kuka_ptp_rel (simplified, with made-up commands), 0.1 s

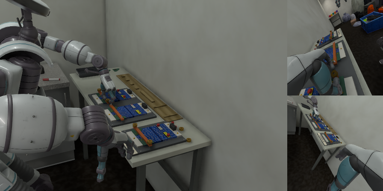R joints 97 132 -86 134 120 -46 -47, 297 -532 195, 0 0 -100, 83 56 0, 119, tips 21 -14 152, 30 130 154, 6 130 155. L joints 85 74 -81 118 99 -46 -43, 546 270 23, 0 0 -100, -26 97 0, 20, tips 26 -29 134, 25 -84 135, 9 -54 84. Torso joints 463. Base. Camera 41 -1286 824, 39 82 -42, 91 -42 2

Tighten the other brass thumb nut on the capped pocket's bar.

L: PTP_REL {A1 0.24, A2 0.23, A3 0.33, A4 0.28, A5 0.22, A6 -0.44, A7 0.18}
L: GRIP(17.8)
L: SET_thumb({thumb_x -0.3, thumb_y -1.3, thumb_z -0.4})
L: SET_middle({middle_x 0.0, middle_y -1.0, middle_z 1.7})
